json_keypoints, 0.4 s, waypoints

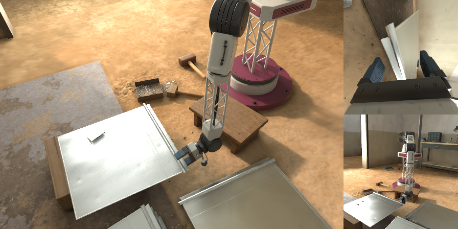R 793 463 143, 95 1 -31, 31 0 95, 85. Camera 1109 1221 1321, -25 -65 -71, -91 41 -6
{"arm": {"points": [678.8, 462.5, 180.0, 776.5, 463.1, 92.9, 809.1, 463.4, 192.3]}}

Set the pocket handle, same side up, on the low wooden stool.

{"arm": {"points": [683.3, 462.9, 246.3, 733.6, 462.8, 123.3, 810.4, 464.9, 207.6]}}
